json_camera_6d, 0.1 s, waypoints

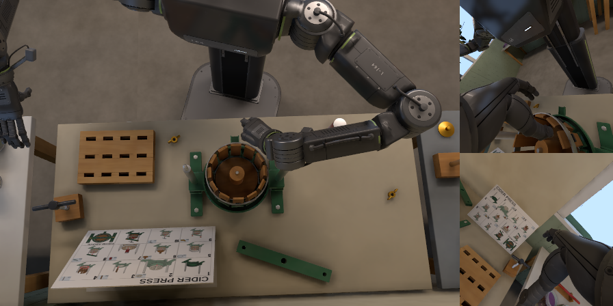R -483 -83 946, 1 31 95, 11 94 -31, 81, tips 13 -31 89, 18 110 90, 3 111 91, -10 111 88, -26 106 69. L 75 -45 1045, 1 22 98, 66 73 -17, 62, tips 12 -2 104, 20 -76 105, 5 -77 105, -9 -34 55, -18 -33 50. Base. Camera 2048, 0 -21 -98
{"right": {"position": [-0.483, -0.083, 0.946], "rotation": [0.994, -0.108, 0.020, 0.109, 0.945, -0.309], "gripper": 0.081, "thumb": [0.013, -0.031, 0.089], "index": [0.018, 0.110, 0.090], "middle": [0.003, 0.111, 0.091], "ring": [-0.010, 0.111, 0.088], "little": [-0.026, 0.106, 0.069]}, "left": {"position": [0.075, -0.045, 1.045], "rotation": [0.753, -0.642, 0.142, 0.658, 0.734, -0.170], "gripper": 0.062, "thumb": [0.012, -0.002, 0.104], "index": [0.020, -0.076, 0.105], "middle": [0.005, -0.077, 0.105], "ring": [-0.009, -0.034, 0.055], "little": [-0.018, -0.033, 0.050]}, "base": [0.000, 0.000, 0.000]}

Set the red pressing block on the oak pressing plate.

{"right": {"position": [-0.483, -0.083, 0.946], "rotation": [0.995, -0.096, 0.019, 0.097, 0.948, -0.303], "gripper": 0.081, "thumb": [0.013, -0.031, 0.089], "index": [0.018, 0.110, 0.090], "middle": [0.003, 0.110, 0.091], "ring": [-0.010, 0.111, 0.088], "little": [-0.026, 0.106, 0.069]}, "left": {"position": [0.177, -0.079, 1.153], "rotation": [0.901, -0.424, 0.090, 0.434, 0.878, -0.201], "gripper": 0.062, "thumb": [0.012, -0.002, 0.104], "index": [0.020, -0.076, 0.105], "middle": [0.005, -0.077, 0.105], "ring": [-0.009, -0.034, 0.056], "little": [-0.018, -0.033, 0.050]}, "base": [0.000, 0.000, 0.000]}
